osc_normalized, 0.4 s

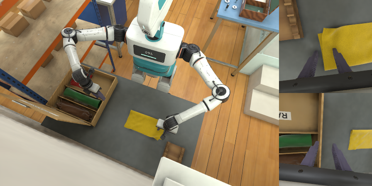R 454 -231 963, 0 24 -97, 12 96 24, 43. L 487 232 815, 0 -10 -100, -2 -99 10, 47. Base. Camera 752 182 1983, -37 -16 -91, -35 94 -2

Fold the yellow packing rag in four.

[0.000, 0.000, 0.000, 0.000, 0.000, 0.000, 0.33, -0.001, -0.036, 0.005, 0.007, 0.002, 0.003, 0.55, 0.000, 0.000, 0.000]
